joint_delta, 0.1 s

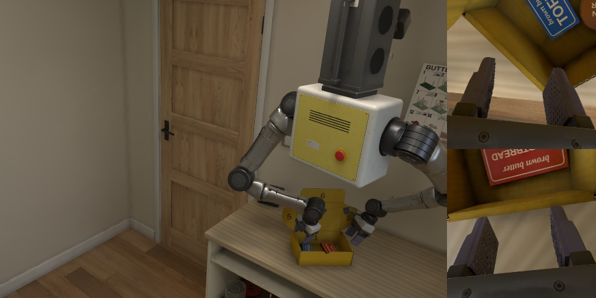R joints 54 13 -120 84 83 -41 -71, 281 14 95, -36 27 -89, 60 80 0, 56. L joints -26 25 -56 118 -24 -95 52, 78 139 125, 13 30 -94, -12 -94 -32, 52. Torso joints 761. Base. Camera -1137 -660 1076, 62 69 -38, 76 -65 6

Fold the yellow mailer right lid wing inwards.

R485493501475503505483500 L505542426496436491416500 B500500500
